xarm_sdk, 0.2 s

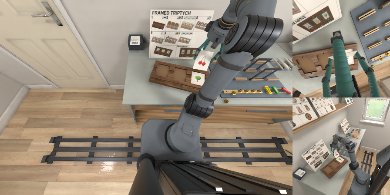R 556 -191 126, 17 -5 -98, 29 -95 10, 105. Base. Camera 4 170 565, 46 1 -89, 3 -100 0
arm.set_servo_cartesian([555.6, -190.5, 125.9, 174.3, -8.3, 17.6])
arm.set_gripper_position(696)
base.move(0.0, 0.0, 0.0)

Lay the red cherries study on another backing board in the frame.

arm.set_servo_cartesian([552.8, -134.3, 117.8, 175.9, -1.7, 15.2])
arm.set_gripper_position(678)
base.move(0.0, -0.2, 0.0)
